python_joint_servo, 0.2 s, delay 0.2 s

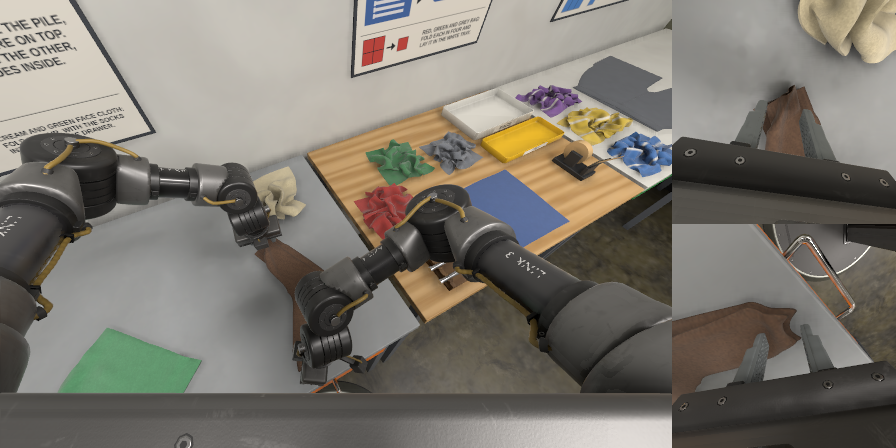R joints 64 -9 -118 107 -62 -37 114, 245 61 848, 1 21 -98, -100 6 0, 40. L joints 77 23 -115 89 -57 -29 -7, 557 207 872, 30 8 -95, 31 -95 2, 41. Torso joints 875. Base. Head 0 54. Camera 123 0 1560, 58 0 -81, 0 -100 0
right.servo_j([1.111, -0.154, -2.058, 1.861, -1.085, -0.645, 1.986])
right.gripper.move(0.040)
left.servo_j([1.343, 0.398, -2.003, 1.553, -0.989, -0.513, -0.121])
left.gripper.move(0.041)
torso.move(0.875)
base.move(0.000, 0.000, 0.000)
head.move(0.001, 0.950)

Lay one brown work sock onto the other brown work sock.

right.servo_j([1.108, -0.153, -2.060, 1.858, -1.082, -0.646, 1.980])
left.servo_j([1.351, 0.531, -1.926, 1.710, -1.011, -0.492, 0.073])
left.gripper.move(0.051)
head.move(0.002, 0.949)
